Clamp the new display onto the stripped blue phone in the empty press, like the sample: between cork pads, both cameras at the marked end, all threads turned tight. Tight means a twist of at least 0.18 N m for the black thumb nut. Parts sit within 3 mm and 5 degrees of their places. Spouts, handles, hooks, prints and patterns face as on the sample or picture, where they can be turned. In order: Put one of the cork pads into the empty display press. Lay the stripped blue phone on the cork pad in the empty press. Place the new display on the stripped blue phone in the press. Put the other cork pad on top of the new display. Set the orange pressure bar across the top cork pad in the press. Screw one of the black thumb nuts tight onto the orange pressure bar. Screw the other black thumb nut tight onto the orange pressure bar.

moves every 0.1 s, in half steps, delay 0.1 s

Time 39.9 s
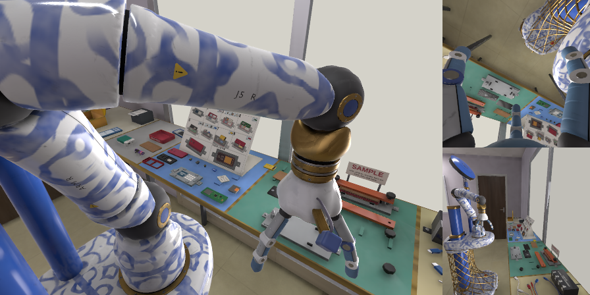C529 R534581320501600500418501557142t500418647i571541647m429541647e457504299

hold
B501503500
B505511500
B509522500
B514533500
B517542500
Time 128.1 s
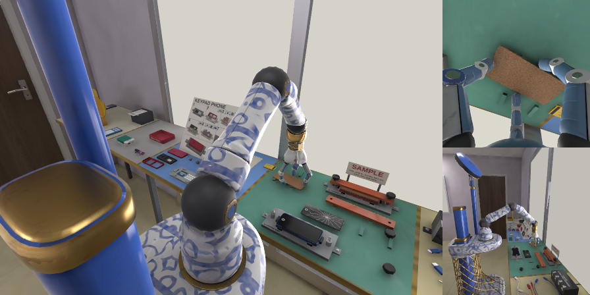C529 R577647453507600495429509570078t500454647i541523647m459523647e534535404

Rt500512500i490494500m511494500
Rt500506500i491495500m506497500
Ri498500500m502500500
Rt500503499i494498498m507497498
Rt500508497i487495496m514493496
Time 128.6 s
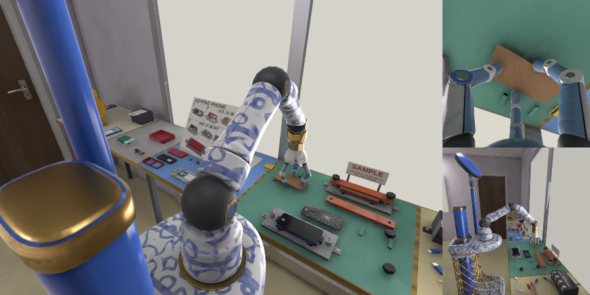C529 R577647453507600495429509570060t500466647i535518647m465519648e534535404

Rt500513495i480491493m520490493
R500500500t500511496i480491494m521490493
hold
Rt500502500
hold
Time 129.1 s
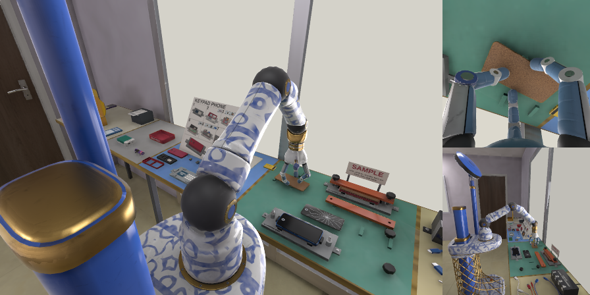C529 R577647453507600495429509570047t500479642i535512646m465512646e535535404

hold
Rt500498500i482498495m518498495
Rt500497501i484499496m516499496
R500498500t500496501i485500496m515499496
R500494500t500496501i486500497m514500497
R500488500t500497501i487500497
R500482500i487500497m513500497
R499466497t500499501i488500498
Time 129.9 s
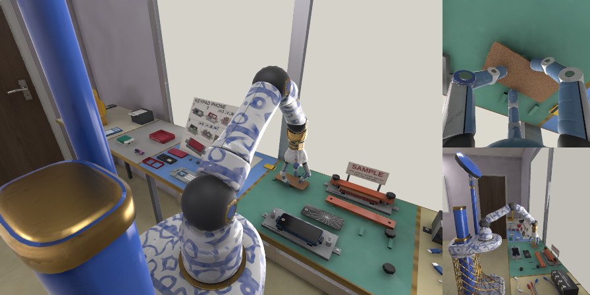C529 R577646453507600495429509570050t500474644i535513646m465513646e534535404

R499450490
R496440469t500499500m512500497
R491440444500498500500
R488456420498496499500
R482476403498494499500
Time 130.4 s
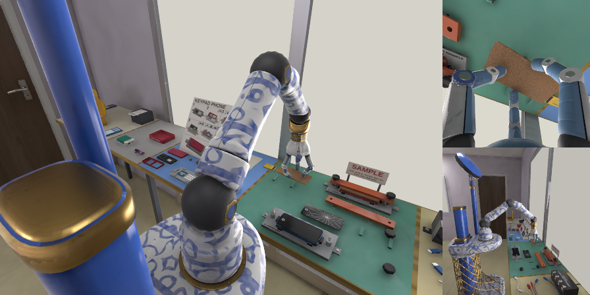C529 R577633447508600495429509570052t500473644i535514646m465514646e531524397

R482490395497494501500
R482496393496494499500
R484500392496494499500
R482502393
R483500391497496501500
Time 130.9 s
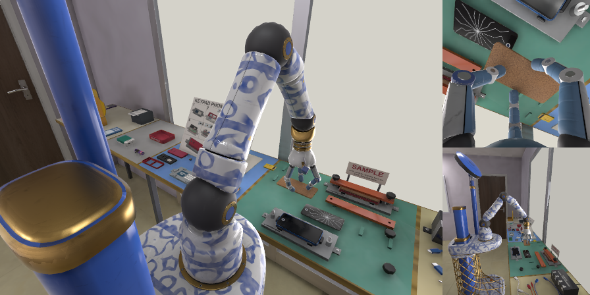C529 R572630419509599494425511565052t500473644i535514646m465514646e527510381

R483500394496494499500
R482508395496494499500
R485518406497496501500
R488530430497496501500
R493534460
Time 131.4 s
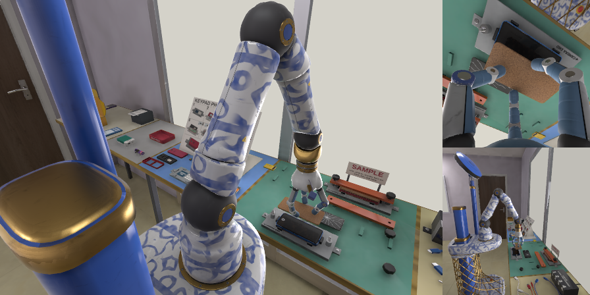C529 R567632391510599493422512562052t500473644i535514646m465515646e524503369

R498530482
R499522494
R500516500
R502510501
hold
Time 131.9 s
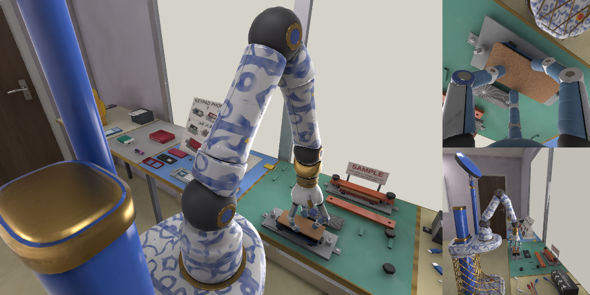C529 R567639386510599492421513561052t500473644i535514646m465515646e528505371

R500500500
hold
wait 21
R500502500502500501500
R501504503506498506500
R501506503505498508500
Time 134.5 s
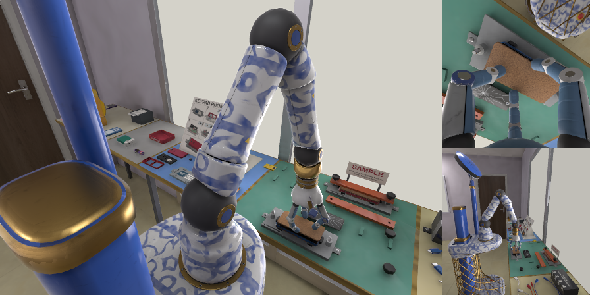C529 R567640386510599493421512561052t500473644i535514646m465515646e528506371

R502506501
R500508500
R498508499
R498508499
R500506500
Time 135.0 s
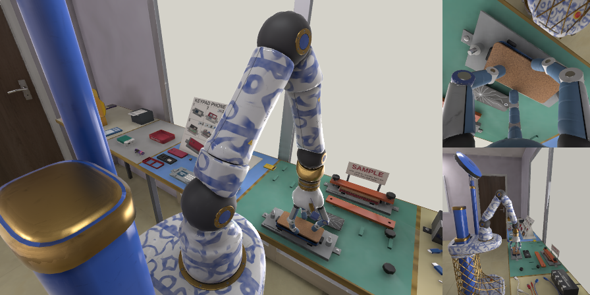C529 R567642386506600495421508560052t500473644i535514646m465515646e532507370

R500504500
hold
R500500500
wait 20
Rt500498501i491498498m510498498
Rt500492501i496502499m504502499
Rt500485502i502505500m498505500
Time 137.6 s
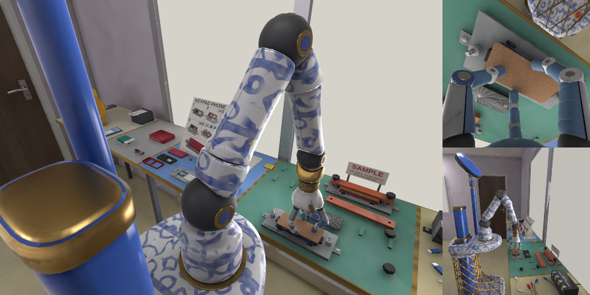C529 R567643386506600495421508560053t500472645i535514646m465514646e532507371

Rt500485501i504506500m495507500
Rt500490501i504507500m495507500
hold
Ri501503500m499502500
hold
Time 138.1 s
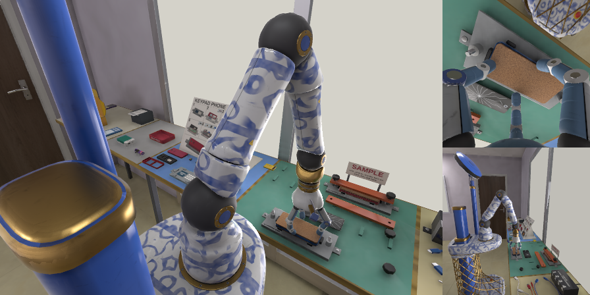C529 R567643386506600495421508560073t500456646i539522646m461523646e532507371

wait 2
R500498500
hold
R500496500
R500494500
R500492500
R500488500
R500482500
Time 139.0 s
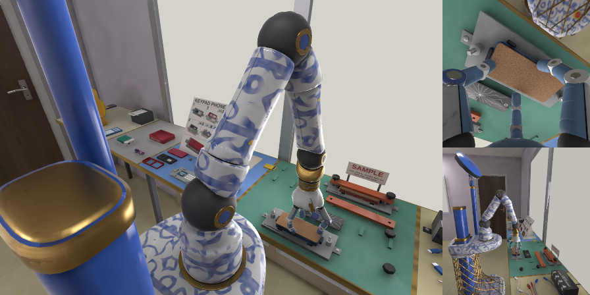C529 R567642386507600495421508560073t500456646i539522646m461523646e532507370

R500478500
R500480500
hold
hold
hold
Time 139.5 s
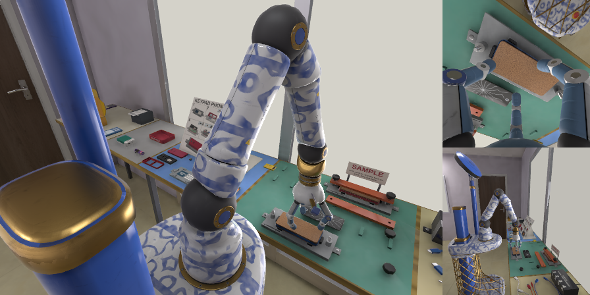C529 R567638386507600495421508560073t500456646i539522646m461523646e529504367

R500486500500502500500t500501500i499499500m501499500
R502472501500506500500t500505500i494496500m506497500
R511468505502512501500t500502500i498499500m502499500
R526472512502522501500t500502500i497498500m503498500
R545482520502536501500t500499500i501501500m499500500
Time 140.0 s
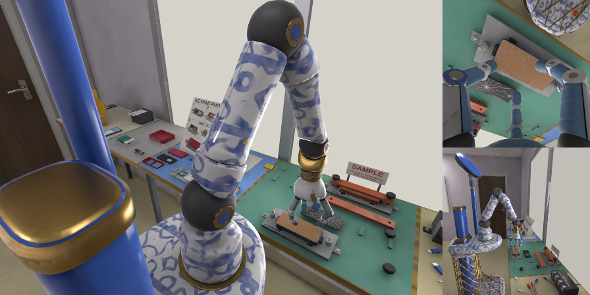C529 R567633387506600495423508564066t500459646i535520646m464521646e526503365

R557492525502546501500e523520527
R567496529502554501500
R569498530502556501500
R567498529503556499500
R569500530503558499500
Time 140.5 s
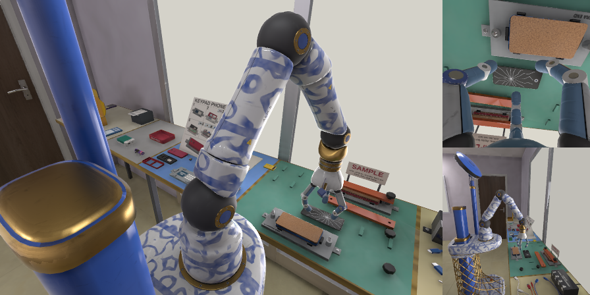C529 R583630393502600494457506590068t500458646i536521646m464521646e533508371

R567500532503558499500
R569500530504556498500
R567500529504556498500
R569500530504558498500
R569500530504558498500
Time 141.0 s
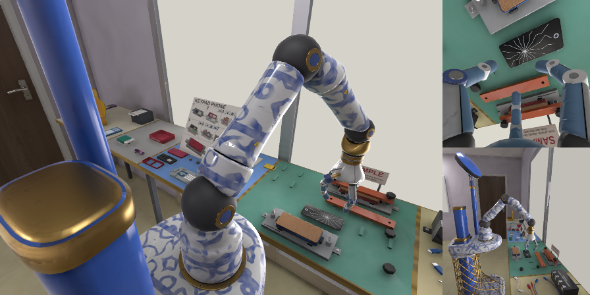C529 R601630401499600496509504599068t500458646i536521646m464521646e542517379

R566500531504556498500
R562502529504552498500
R559506527502546497500
R551508521502532497500
R537512517501518498500
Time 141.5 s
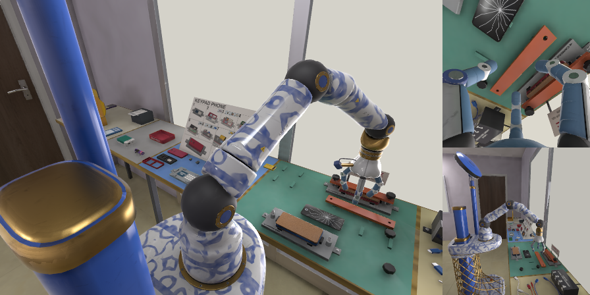C529 R618631409499600499557501582068t500458646i536521646m464521646e551530385

R519514508501510498500
R506516502
R500512500
R500508500
R500504500
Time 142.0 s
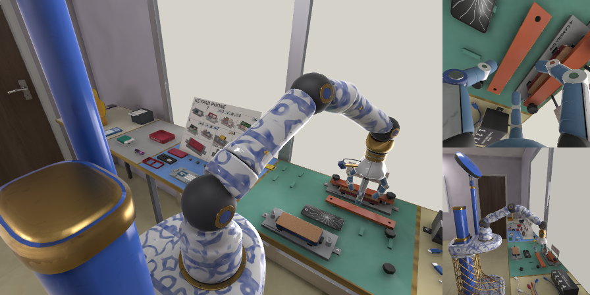C529 R623634412500600500564500577068t500458646i536521646m464521646e554536386

hold
hold
R498520499
R498542499501502498500
R498550499
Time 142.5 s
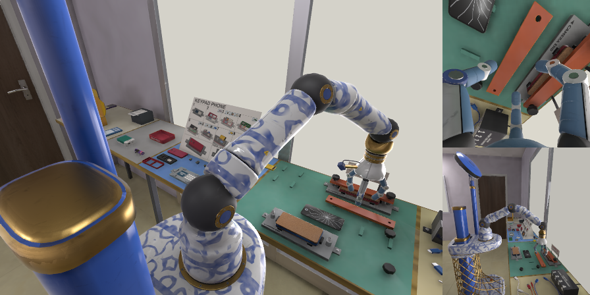C529 R623637412500600500564500577068t500458646i536521646m464521646e555537387

R498548499
R498538499
R500524500
R500514500
R500508500
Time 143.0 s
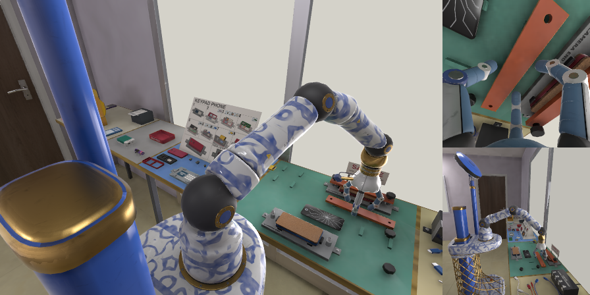C529 R623648411501600500565500576068t500458646i536521646m464521646e557542388

R500504500502500501500
hold
hold
R501502498t500503500i498498500m502499500
R501504498t500508500i493496500m507496500
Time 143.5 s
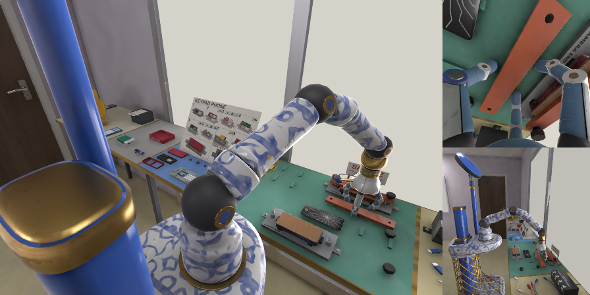C529 R623649411500600501565499576068t500458646i536521646m464521646e558543388

Rt500512500i490494500m510494500
Rt500512500i490494500m510494500
Rt500501500i499499500m501500500
Rt500503498i496497498m503498498
Rt500508497i490493496m509494496
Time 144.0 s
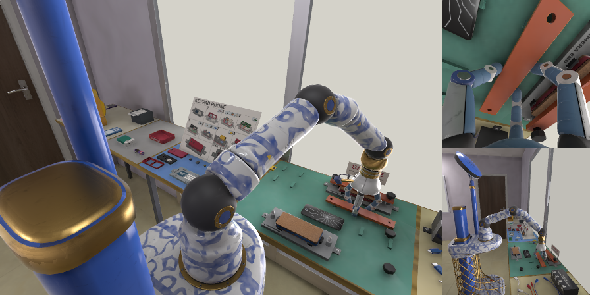C529 R623649411500600501565499576051t500466647i529517647m471517647e558543388

Rt500513495i485490494m514491494
Rt500512496i487491495m512491496
Rt500515495i489491495m511491496
Ri491490496m508491497
Rt500516495
Rt500515495i492489496m507490497
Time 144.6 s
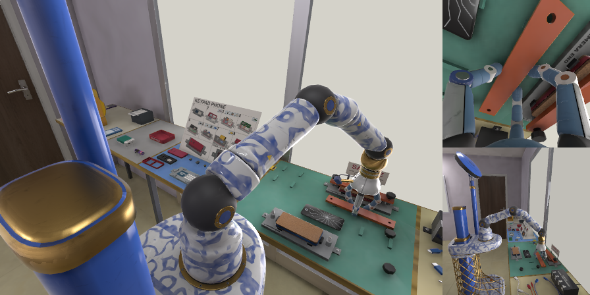C529 R623650411500600501565499576042t500468646i523516645m477515645e558544388

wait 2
Rt500514496i493488496m506489497
hold
R500494500
R498490499
R498486499i494489496m505489496
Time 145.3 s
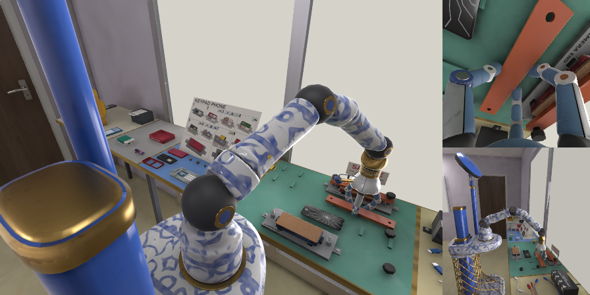C529 R623649411500600501565499576042t500466647i523514645m477514645e558543388

R500480500
R500474500
R500470500
R500472500t500516495i495489497m504490497
hold
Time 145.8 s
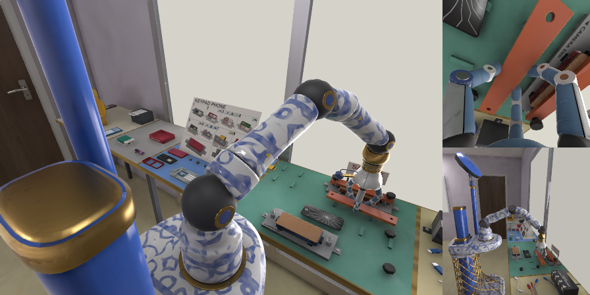C529 R623643411500600501565499576042t500466647i523514645m477513645e556540387

R499494502
Ri496489497m503489498
R500498500
hold
R500494500
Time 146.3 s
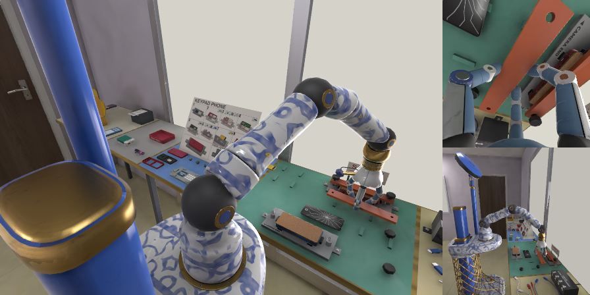C529 R623642411500600501565499576043t500466647i523514645m476513646e556539387

R500488500
R500478500
R497470498e486484503
R481458492
R461454487
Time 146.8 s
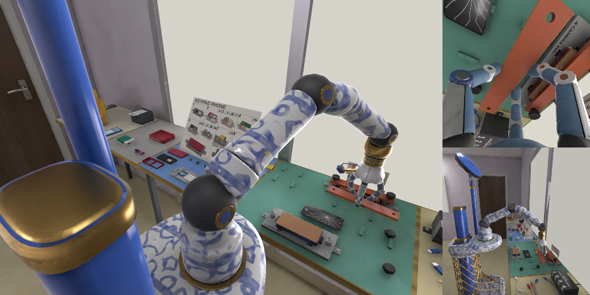C529 R622637411500600501565499576043t500466647i523514645m476513646e555537387

R436462477497498501500
R416476471
R406488468
R403496465499498502500
R401498464498498503500
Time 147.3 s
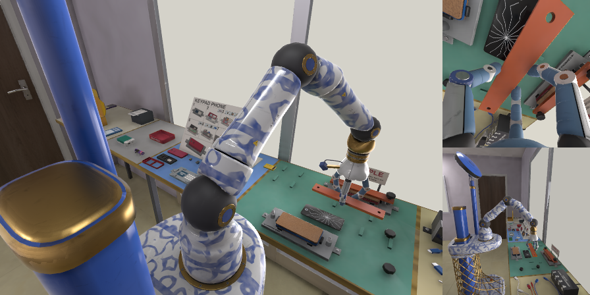C529 R602630404501600500564499577043t500466647i523514645m476513646e542520383

R400498466
R400498466496498502500
R403500465
R408506469498498503500
R416512471498498503500
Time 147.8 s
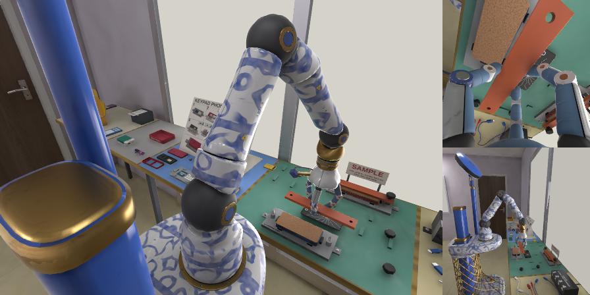C529 R576630395500600499562501578043t500466647i523514645m476513646e527507377

R439518480
R465522487
R484522495t500517494i497489497m504489496
R495518497499500502500
R498512499
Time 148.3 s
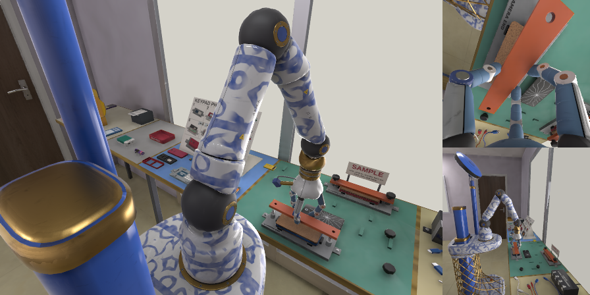C529 R564636391499600498562502579043t500466647i523514645m476513646e523505375

R500508500
hold
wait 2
R499498502
R498500503
R495502504499498497500
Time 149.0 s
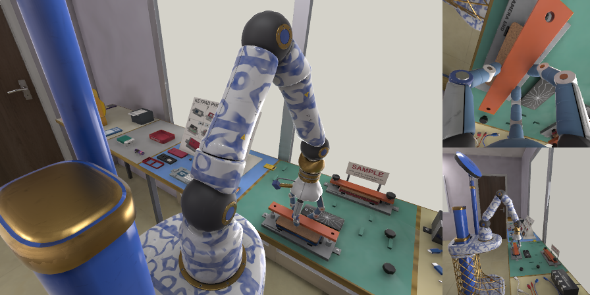C529 R564638391499600498562503579043t500466647i524513645m477513645e525506376

R493502503
R493504503
R499506502
R500508500
R500508500
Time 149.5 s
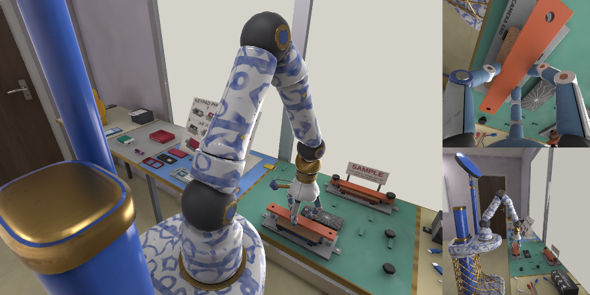C529 R563639392500600498561502579043t500466647i524513645m477513645e524507377

R500508500
R500508500
R500498500t500518494m502490498
hold
hold
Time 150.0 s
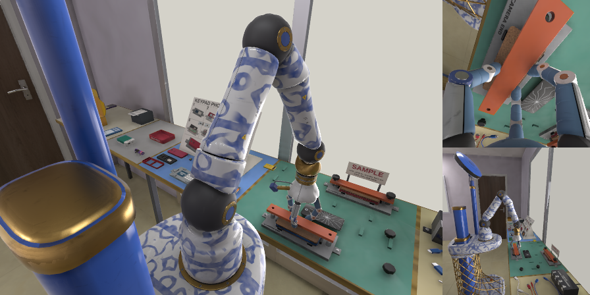C529 R563640392500600498561502579043t500466647i523513645m477513645e525507378

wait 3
R500498500
R500496500
R500494500
R500492500
hold
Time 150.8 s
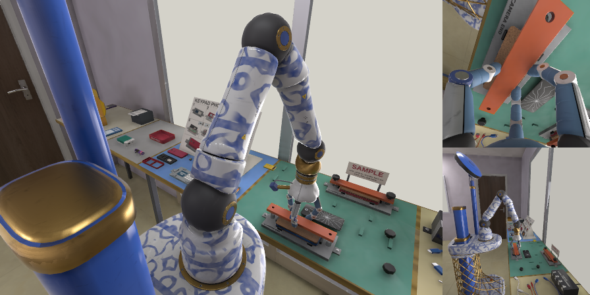C529 R563640392500600498561502579043t500466647i523513645m476513645e525507377

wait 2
R501500498
R503500495502500501500
R505502496
R504504498
R500508500
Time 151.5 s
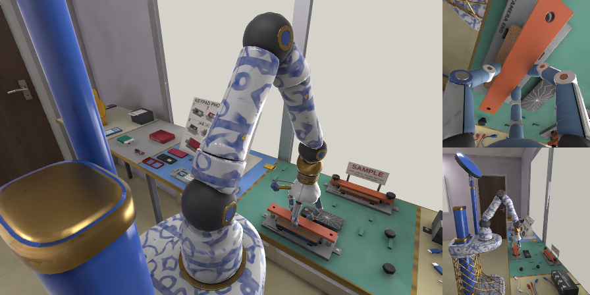C529 R564640391499600498561502579043t500466647i523513645m476513645e526507377

R500510500
R500510500
R500510500
R500506500
hold
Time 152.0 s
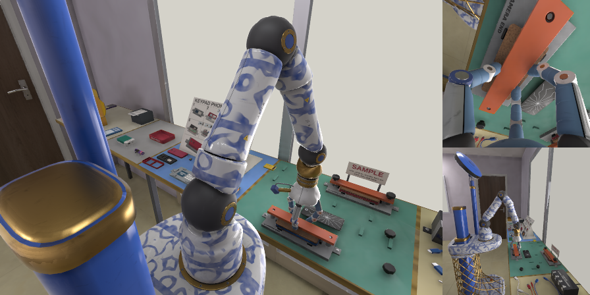C529 R564642392499600498561502579043t500466647i524513645m476513646e528508378

hold
R498500499t500514496i496494498m504494498
Rt500505499i499497500m501497500
Rt500499500i501500500m499500500
Rt500498500i502500500m499500500
Rt500498500i502500500m498501500
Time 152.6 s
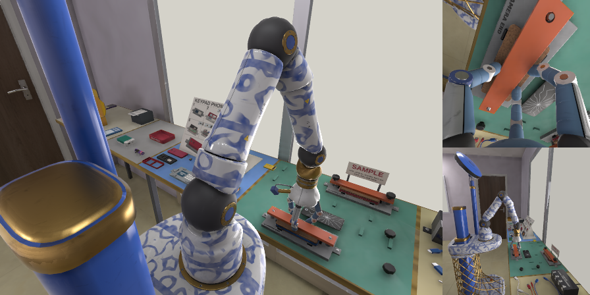C529 R564643391499600498561502579044t500465647i524514646m476514646e528509378

Rt500498500i503501500m497501500
Ri503501500m497501500
hold
Rt500500499i503501500m498501500
Rt500502499i503502500m496502500
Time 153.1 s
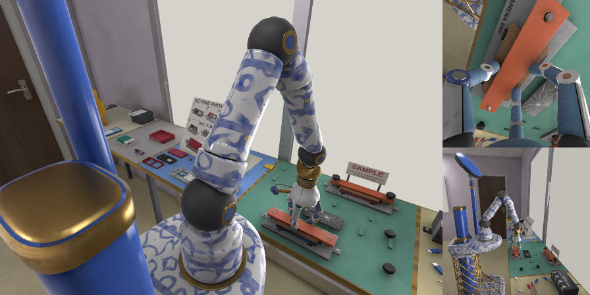C529 R564643391499600498561502579051t500462647i527516646m473515646e528509378

Rt500502500i503502501
Ri503502501m497502501
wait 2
R502498501
R502496501
R500494500
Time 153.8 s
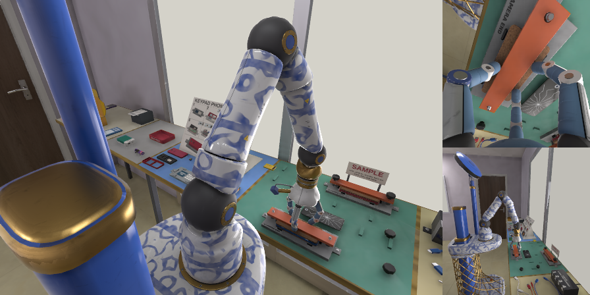C529 R564643392499600498561502579057t500463647i531518647m469518647e528508378

R500490500
R501484498
R501478498
R498478499
R499486502
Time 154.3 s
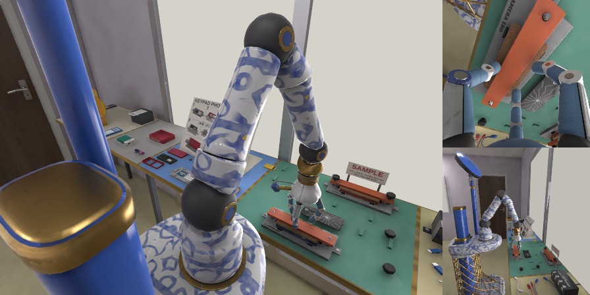C529 R564639391499600498561502579057t500463647i531518647m469518647e525507376

R500494500
hold
hold
R500486500t500504500i497499500m503498500
R503472499500496500500t500506500i496498500m505497500
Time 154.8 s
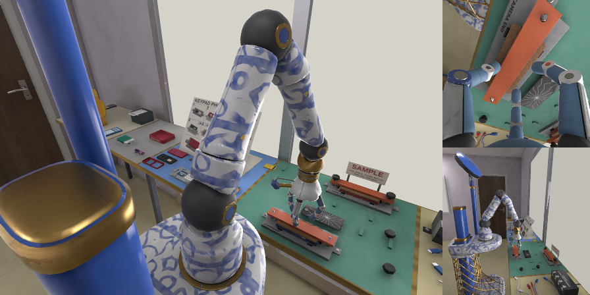C529 R564637391499600498561502579057t500463647i531518647m469518647e524506375

R513468492500490500500i496497500
R524474482500484500500t500503499i497498499m503498499
R542484468502472501500t500507498i492495498m509495497
R556492458502460501500t500501500i499499500m501500500
R568496451500454500500i500500501
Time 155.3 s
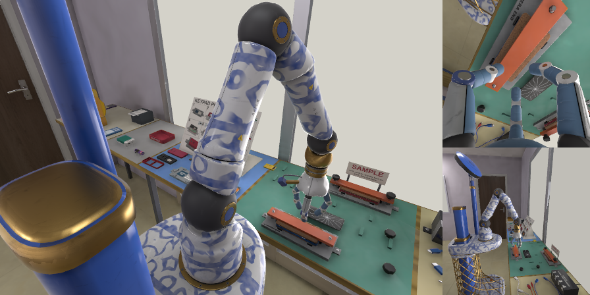C529 R569631388499600499550501586043t500470646i526515646m475514646e524503370

R572498449500452500500t500497501
R573500447501450498500
R570500448501450498500
R570500448501450498500
R570500448500450500500
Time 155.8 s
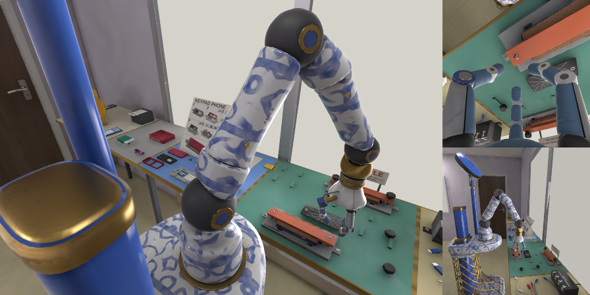C529 R588630374500600500508500600044t500470647i526515647m474515647e535506363

R571500446500452500500
R570500448501452498500
R567502453501454498500
R562504457501460498500
R550508463501472498500
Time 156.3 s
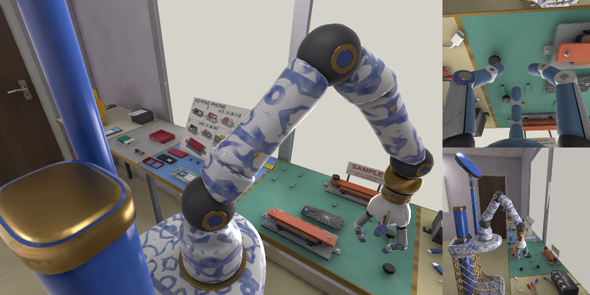C529 R607630360499600500464499593044t500470647i526515647m474515647e547513354

R535512472499484497500
R519514486498492499500
R507516497
R500514500
R497508501
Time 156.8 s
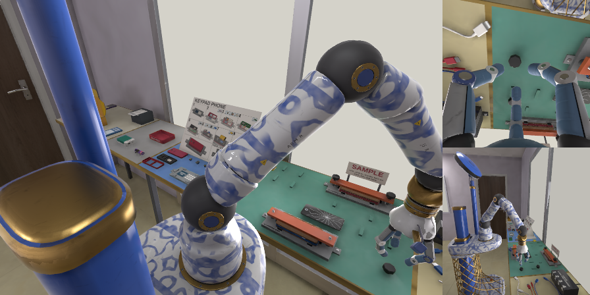C529 R615634354500600500450500586044t500470647i526515647m474515647e554518350

R499504502
R500502500
hold
hold
R502518497
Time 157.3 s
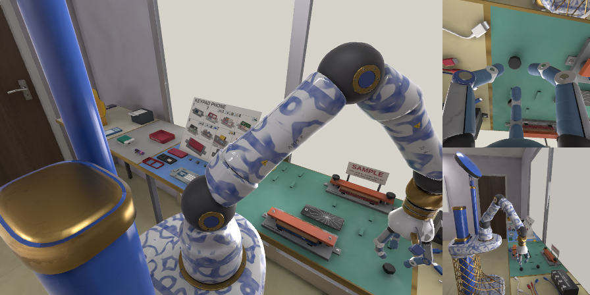C529 R615635354500600500450500587044t500470647i526515647m474515647e554518350

R503540495
R503550495e524526506
R502548497
R500538500
R500526500
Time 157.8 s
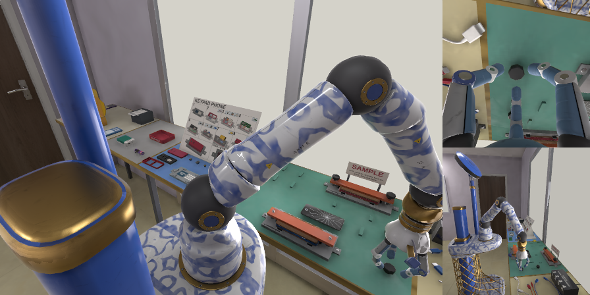C529 R615646353500600500450500587044t500470647i526515647m474515647e559523351

R500514500
R500508500
hold
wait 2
Rt500505500i495497500m504497500
hold
